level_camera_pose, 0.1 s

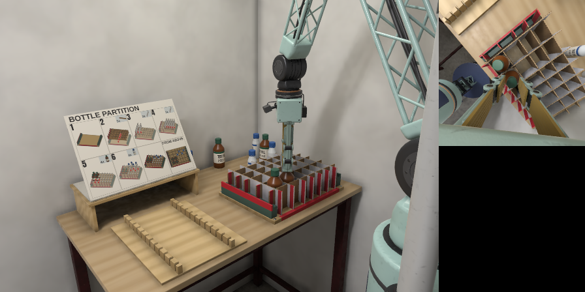R 228 452 1159, 0 100 0, 11 0 99, 41. Camera 620, -1 31 95, 100 4 0
R557613540500600500511500599041

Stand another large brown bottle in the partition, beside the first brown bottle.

R557608542
